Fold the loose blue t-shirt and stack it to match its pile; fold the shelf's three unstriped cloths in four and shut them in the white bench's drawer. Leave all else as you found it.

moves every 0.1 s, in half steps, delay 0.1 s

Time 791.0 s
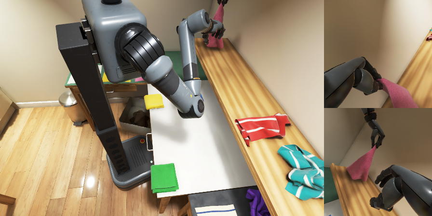C551 R565595450527591533569458559040t517519624i526575625m506575625r485575621e529621350 L585568505533594489412534534000t515461624i524450625m506449625r487452621e460540524

R511504467510502511500 L494474484503512497500
R513504467512502512500 L492474483503512497500
R513506467511502514500 L491474481503512499500e500488496
R512506466511502514500 L490474478503512497500
R513506462513502515500 L490476478503512497500
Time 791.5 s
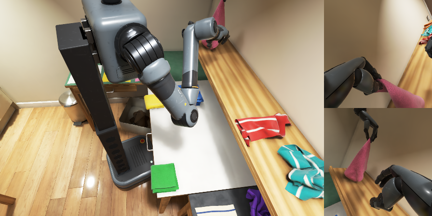C551 R567596441516589542575461554040t517519624i526575625m506575625r485575621e522625343 L583561500533594488417535544000t515461624i524450625m506449625r487452621e460538523

R513506462514502513500 L489478475503512497500
R514506465514502513500 L488480474505514498500
R515506467514502513500 L485480475506512496500
R515506467512502512500 L483482475503512497500t507461479
R514506469513502510500 L483484475503512497500
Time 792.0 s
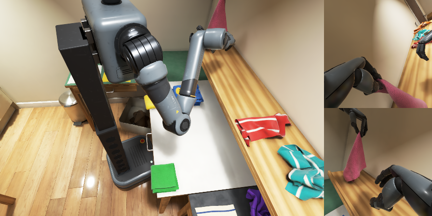C551 R571598432505585553581465548040t517519624i526575625m506575625r485575621e514628337 L580555493535593489424535555000t515461624i524450625m506450625r487452621e460537523

R513506471513502510500 L483486475503510497500
R513506473511502510500 L483490475503510497500
R513504477509502509500 L484492477503510497500
R511504481507502508500 L487494481503508499500
R509504485507502508500 L488496483501506498500
